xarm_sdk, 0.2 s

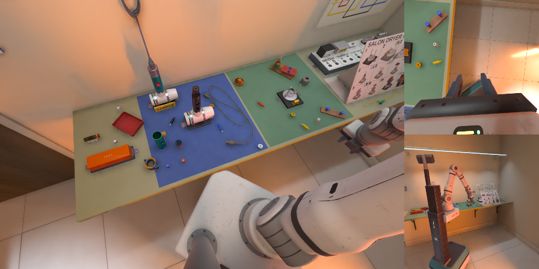R 449 -177 161, 27 -17 -95, -52 -85 1, 42. Base. Head 28 63. Camera -21 180 739, 40 21 -89, 47 -88 0
arm.set_servo_cartesian([449.4, -176.7, 161.3, 179.6, -18.4, -31.4])
arm.set_gripper_position(327)
base.move(0.0, 0.0, 0.0)
head.move(27.8, 63.0)

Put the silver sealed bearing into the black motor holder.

arm.set_servo_cartesian([441.4, -143.5, 154.1, 179.6, -18.4, -37.4])
base.move(-0.1, 0.0, 0.0)
